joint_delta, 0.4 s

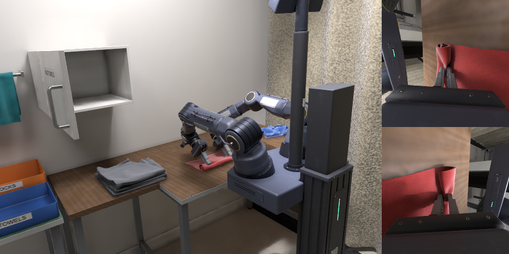R joints 1 86 20 46 -26 104 -64, 467 -84 25, -75 -1 -66, -66 -1 75, 14. L joints 0 85 18 47 -23 102 -63, 463 76 25, -76 -2 -65, 65 1 -76, 5. Torso joints 537. Base. Camera -707 957 665, 80 -53 -28, -57 -82 -6

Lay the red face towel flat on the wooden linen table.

R500486503507499493497506 L495489501501497498497515 B500500500
